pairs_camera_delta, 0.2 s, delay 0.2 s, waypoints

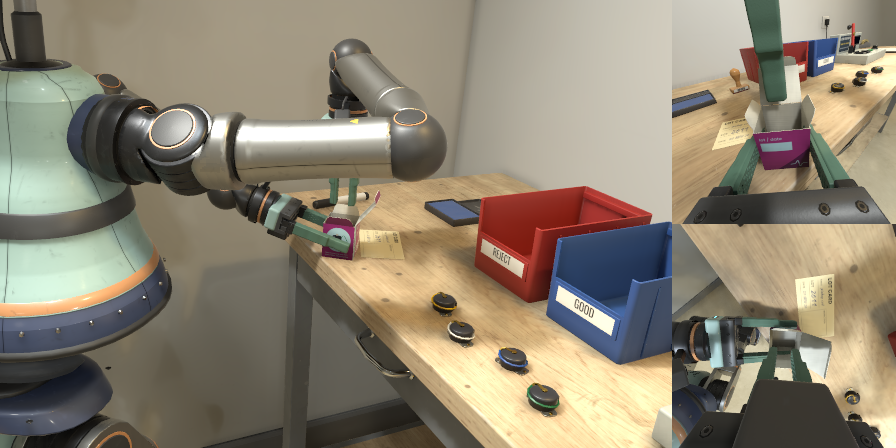R 12 -46 1142, -5 93 37, 97 13 -19, 20. L 17 26 1168, 93 37 -7, -21 36 -91, 55. Camera 480, 6 -93 -37

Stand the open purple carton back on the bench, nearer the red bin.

R: position x=-3 y=+48 z=+19 | L: position x=+0 y=+1 z=+0 rotation rx=-0.3 ry=-0.8 rz=-0.6 grip=-3
